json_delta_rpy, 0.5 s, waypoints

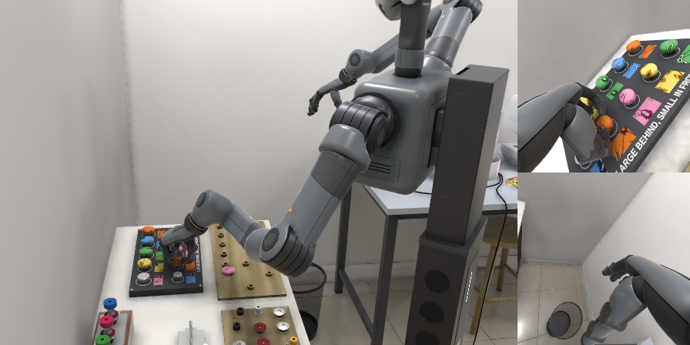R 441 -414 307, 0 0 -100, 100 0 0, 96, tips 17 -13 122, 29 106 123, 6 107 125, -18 107 121. L 539 276 26, 1 0 -100, -92 -38 -1, 11, tips 16 -28 108, 26 -66 109, 6 -45 64, -14 -43 57. Base. Camera -336 1243 818, 50 -78 -37, -84 -54 2

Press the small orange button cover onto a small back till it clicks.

{"right": {"position": {"x": 2.1, "y": 0.7, "z": -0.8}, "rotation": {"roll": 0.0, "pitch": 0.1, "yaw": 0.0}}, "left": {"position": {"x": -1.2, "y": 0.2, "z": -23.0}, "rotation": {"roll": -0.1, "pitch": 0.6, "yaw": 0.1}, "grip": 0.00, "thumb": {"thumb_x": 5.9, "thumb_y": -29.9, "thumb_z": -17.3}, "index": {"index_x": -2.1, "index_y": 28.2, "index_z": -19.8}, "middle": {"middle_x": 0.0, "middle_y": 0.4, "middle_z": 0.0}, "ring": {"ring_x": 0.1, "ring_y": 0.4, "ring_z": 0.0}}, "base": {"forward": -0.1, "left": 0.0, "turn_left": 0.0}}
